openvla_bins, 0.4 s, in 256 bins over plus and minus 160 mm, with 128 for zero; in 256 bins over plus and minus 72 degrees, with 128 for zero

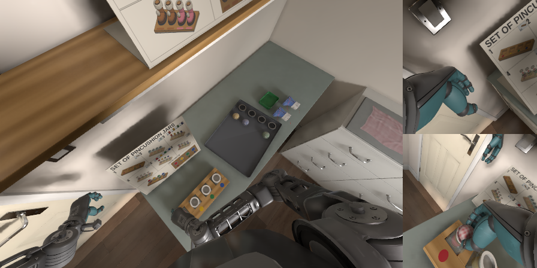R -98 411 673, 0 36 93, -91 -38 15, 35, tips 15 21 125, 24 71 125, 7 70 125, -10 43 56. L -449 305 592, -2 37 93, 58 76 -29, 29, tips 15 -25 124, 24 -69 125, 6 -69 126, -10 -40 66. Base. Head -19 69. Camera 871, 0 -36 -93

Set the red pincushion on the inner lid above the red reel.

128 128 128 128 128 128 131 128 119 128 128 135 128 128 137 128 128 126 131 128 128 128 128 128 128 78 128 128 128 128 128 128 128 128 128 128 128 128 128 128 128 128 128
